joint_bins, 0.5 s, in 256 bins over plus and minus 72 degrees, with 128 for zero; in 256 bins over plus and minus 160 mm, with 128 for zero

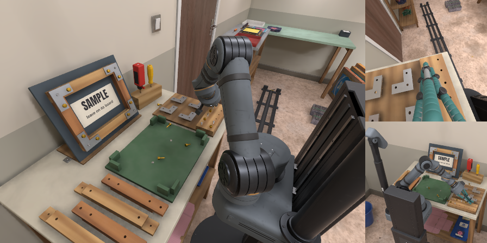R joints -75 126 39 106 -110 32 93, 333 -357 50, 1 -74 -67, -87 -34 37, 12. Torso joints 700. Base. Camera 124 487 582, 32 -72 -62, -89 -46 7

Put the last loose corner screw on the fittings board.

135 122 127 134 118 129 138 19 127 128 128 128
